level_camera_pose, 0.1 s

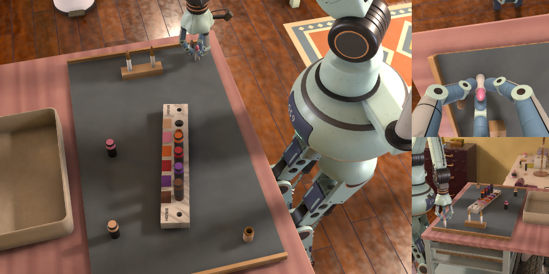R -9 1022 1118, 0 100 -1, -38 0 -93, 13, tips 0 -14 147, 12 7 147, -13 8 147. Base. Camera 1073, 1 79 61, 100 -2 0
R498755529500600499462500407013t500500500i500500500m500500500 B500500500

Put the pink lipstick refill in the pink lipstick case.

R498755529500600499462500407000t500504498i494496497m506496497
